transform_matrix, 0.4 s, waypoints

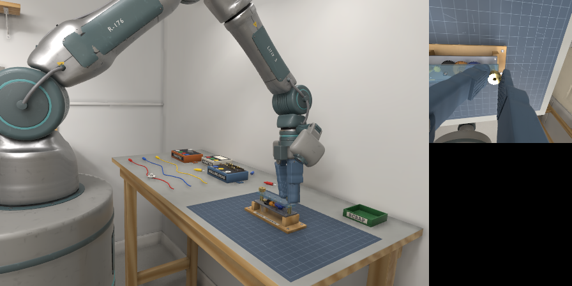R 592 -140 81, -4 -16 -99, -20 -96 17, 18. Base. Camera 35 -644 344, 52 84 -17, 85 -52 4
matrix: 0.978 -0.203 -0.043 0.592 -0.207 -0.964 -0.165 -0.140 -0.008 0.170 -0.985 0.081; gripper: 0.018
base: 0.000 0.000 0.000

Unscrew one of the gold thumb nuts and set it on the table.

matrix: 0.729 -0.672 -0.129 0.602 -0.685 -0.720 -0.116 -0.157 -0.015 0.173 -0.985 0.089; gripper: 0.000
base: 0.000 -0.001 0.000
